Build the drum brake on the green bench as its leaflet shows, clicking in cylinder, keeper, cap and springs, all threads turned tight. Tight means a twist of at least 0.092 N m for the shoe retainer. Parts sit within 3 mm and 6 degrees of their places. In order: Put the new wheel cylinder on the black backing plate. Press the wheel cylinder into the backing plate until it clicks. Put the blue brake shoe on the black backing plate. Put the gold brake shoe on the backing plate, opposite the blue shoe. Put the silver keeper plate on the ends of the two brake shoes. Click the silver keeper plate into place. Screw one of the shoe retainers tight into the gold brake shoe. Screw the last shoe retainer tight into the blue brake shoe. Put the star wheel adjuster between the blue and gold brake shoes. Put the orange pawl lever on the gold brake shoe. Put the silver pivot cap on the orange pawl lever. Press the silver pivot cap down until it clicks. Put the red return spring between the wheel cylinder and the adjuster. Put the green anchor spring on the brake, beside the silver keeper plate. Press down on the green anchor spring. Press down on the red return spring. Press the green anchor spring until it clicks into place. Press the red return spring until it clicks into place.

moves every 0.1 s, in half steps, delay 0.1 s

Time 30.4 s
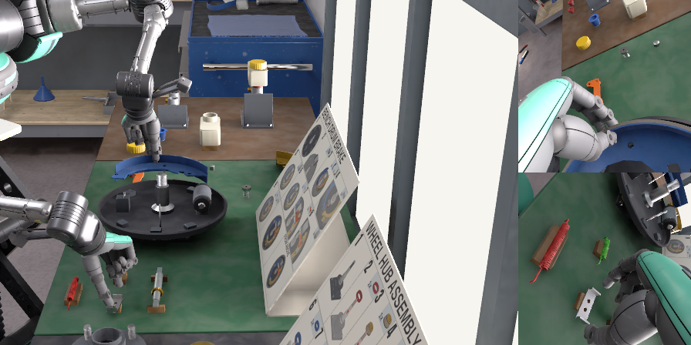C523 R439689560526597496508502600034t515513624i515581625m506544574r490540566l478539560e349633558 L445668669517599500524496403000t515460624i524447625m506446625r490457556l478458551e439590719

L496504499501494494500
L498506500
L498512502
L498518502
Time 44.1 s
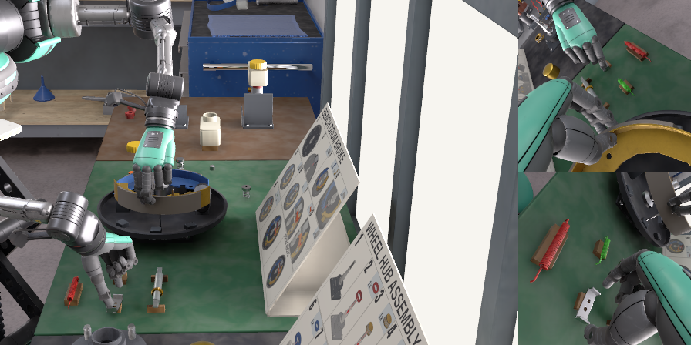C523 R439689560526597496508502600034t515513624i515581625m506544574r490540566l478539560e349633558 L449669614500600506514494599000t515462624i523448626m506447624r490458556l478459551e440598715

L498496502502500500500
hold
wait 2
L500498498500492498500
L499500496499486496500
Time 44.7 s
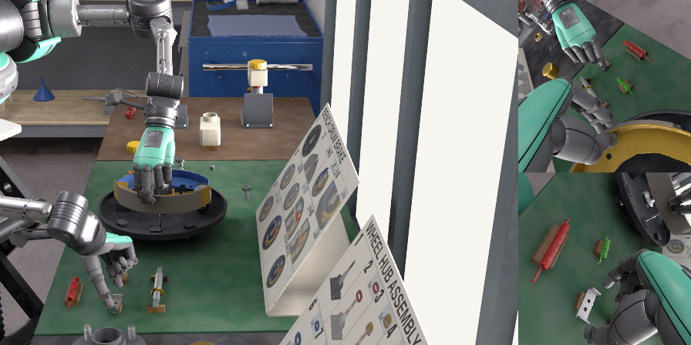C523 R439689560526597496508502600034t515513624i515581625m506544574r490540566l478539560e349633558 L449669614500600506514494599000t515462624i523448626m506447624r490458556l478459551e440598715

L498504498499490496500i494523488m498521486r500499499
L498508500500496498500
L500512500
L500518500
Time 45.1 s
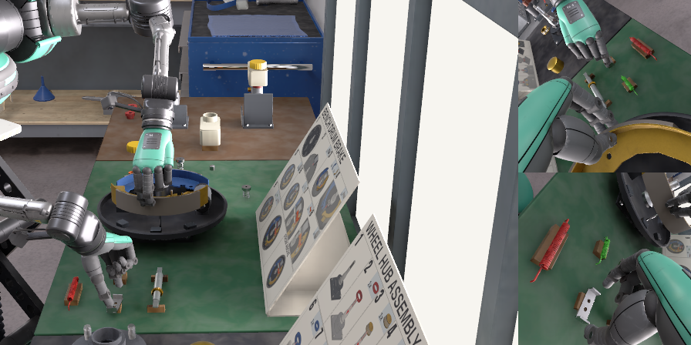C523 R439689559526597496508502600034t515513624i515581625m506544574r490540566l478539560e349633558 L449670614502600506507494600000t515462624i524448626m506447624r490457556l478459551e440597715

L500520498
L500520498
L500516500
L498514500
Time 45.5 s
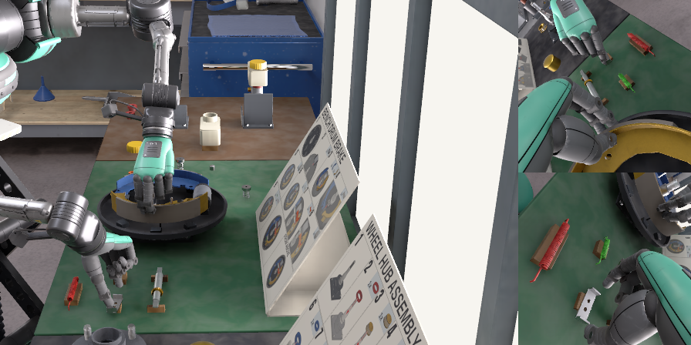C523 R439689560526597496508502600034t515513624i515581625m506544574r490540566l478539560e349633558 L449674614502600506507494600000t515462624i524448626m506447624r490457556l478459551e440599714

L498510500
L498506500
L500502502
L498500502
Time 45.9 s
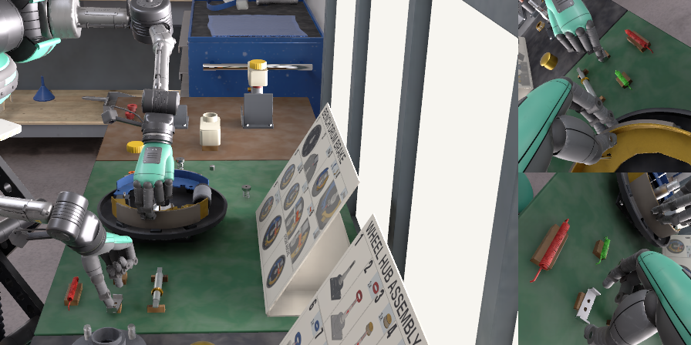C523 R439689560526597496508502600034t515513624i515581625m506544574r490540566l478539560e349633558 L449677614502600506507494600000t515462624i524448626m506447624r490457556l478459551e440601714

hold
L500498502
hold
L500498500
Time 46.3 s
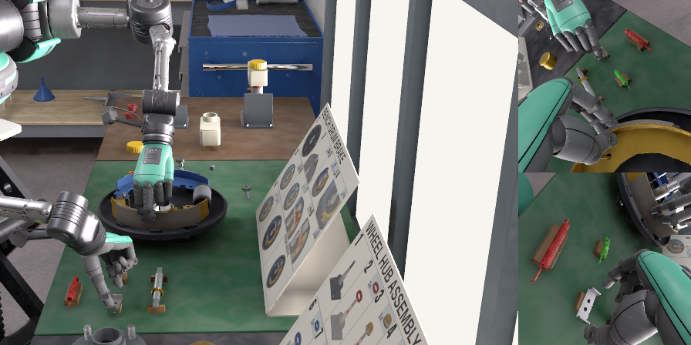C523 R439689560526597496508502600034t515513624i515581625m506544574r490540566l478539560e349633558 L449678614502600505507494600000t515462624i524448626m506447624r490457556l478459551e440601714

hold
hold
L498500500
hold
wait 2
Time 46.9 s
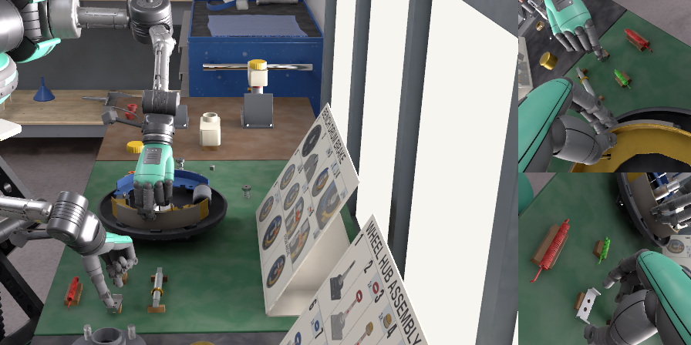C523 R439689560526597496508502600034t515513624i515581625m506544574r490540566l478539560e349633558 L449678614502600505507494600000t515462624i524448626m506447624r490457556l478459551e440601714

L500502500t503475489i497512495m499511494
Lt499500500i500501500m500501500
Lt500501500i500499500m500499500
Lt500501500i499498500m501498500
Li500497500m500498500
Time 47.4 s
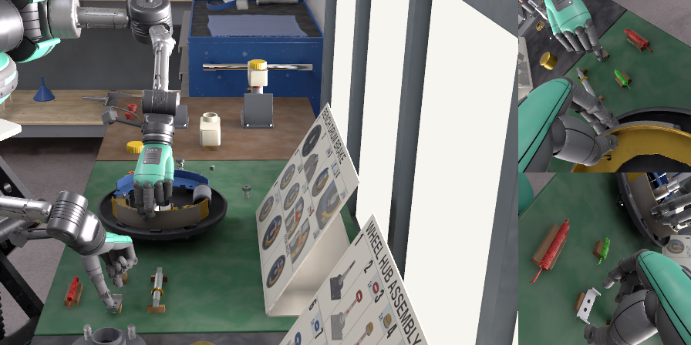C523 R439689560526597496508502600034t515513624i515581625m506544574r490540566l478539560e349633558 L449678614502600505507494600004t514465624i525447626m505447625r490457556l478459551e440601714

Lt500501499i500497500m500497500
Lt501504499i500493499m500494500r500501504l500500502
Ll500501503
Lt501501501i500496500m501497501r500502507l501502506
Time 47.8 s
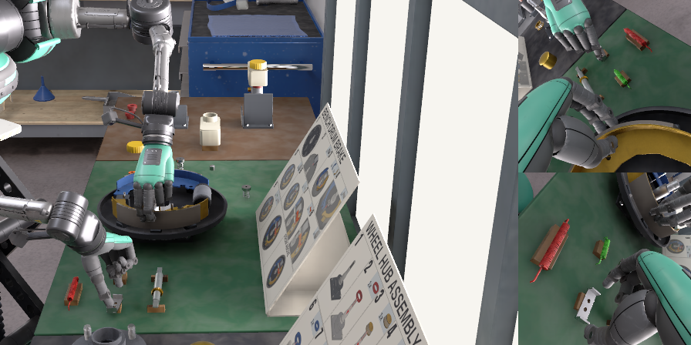C523 R439689560526597496508502600034t515513624i515581625m506544574r490540566l478539560e349633558 L449678614502600506507494600009t514467624i524443625m506443624r490457556l478459551e440601714

Lt500499501
Lr500499503l500500503
Lr500500502l500500502
L500496500t500499500r500500502
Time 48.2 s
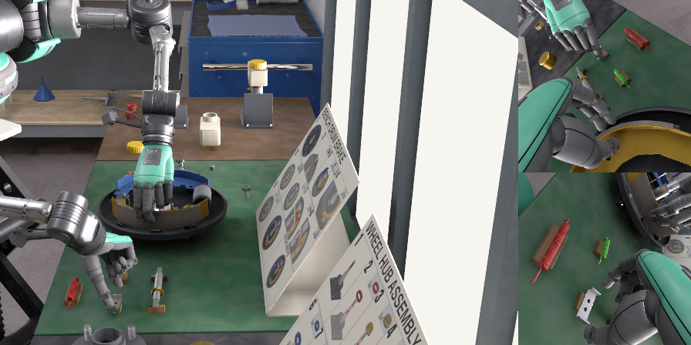C523 R439689560526597496508502600034t515513624i515581625m506544574r490540566l478539560e349633558 L449678614502600506507494600014t515468624i524439625m507439625r490459563l478460557e440601714

L500490500r500501502
L500484500l501500501e500486500
L498478500
L498482500
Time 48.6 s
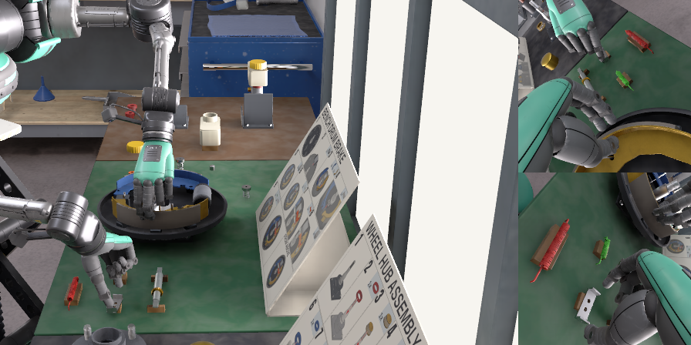C523 R439689560526597496508502600034t515513624i515581625m506544574r490540566l478539560e349633558 L449676614502600506507494600013t515467624i524439625m507439625r490459565l479461559e440600714

L500490500
L500498500
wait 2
Lt500501500i500498500
Lt500511502i499487503m499507494
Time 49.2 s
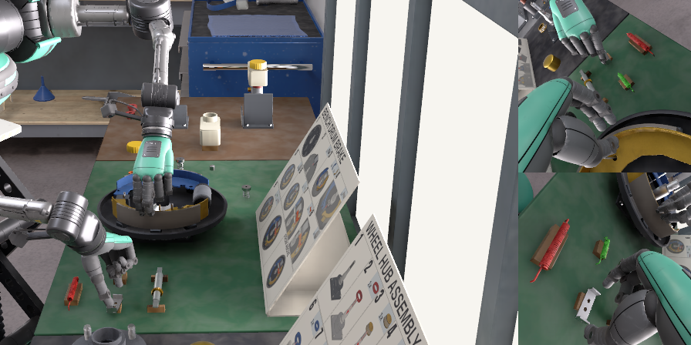C523 R439689560526597496508502600034t515513624i515581625m506544574r490540566l478539560e349633558 L448674614502600506507494600013t515467624i524439625m507439625r490460566l479461559e440598714

Lt500526502i497472502m498518476
Lt500537500i494464499m499517460
Lt500533497i495470496m500507461
Li494484496m501500478
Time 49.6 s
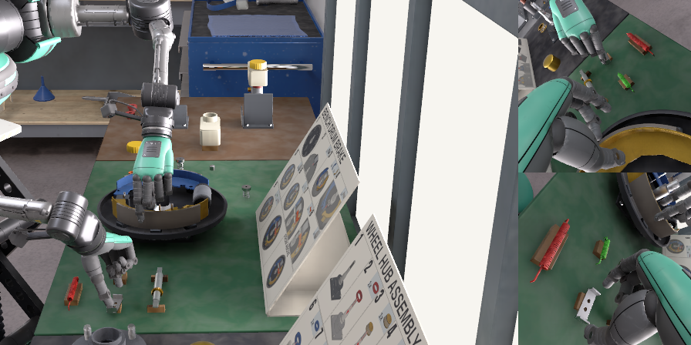C523 R439689560526597496508502600034t515513624i515581625m506544574r490540566l478539560e349633558 L448674614502600506507494600043t515492627i521411628m505457599r490460566l479461559e440598714

Lt500509498i496494498m501500492
Lm501499496
hold
R500506500 Lm500499498
